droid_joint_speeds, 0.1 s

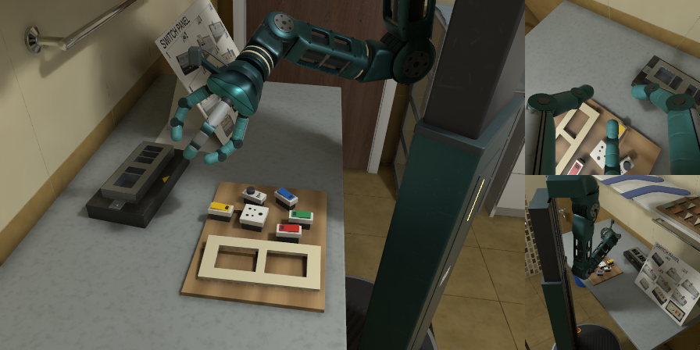R joints -53 -17 126 58 -62 87, 205 351 187, 22 66 -72, 62 -66 -41, 58, tips 0 -37 153, 32 19 152, -32 19 152. Torso joints 796. Base. Camera -264 747 572, 51 -63 -59, -77 -64 2

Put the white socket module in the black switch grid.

[-0.27, 0.12, 0.06, -0.63, -0.74, 0.65, 0.74, 0.000, 0.076, -0.020, -0.102, -0.062, -0.030, 0.102, -0.063, -0.030, 0.000, 0.000, 0.000, 0.00]
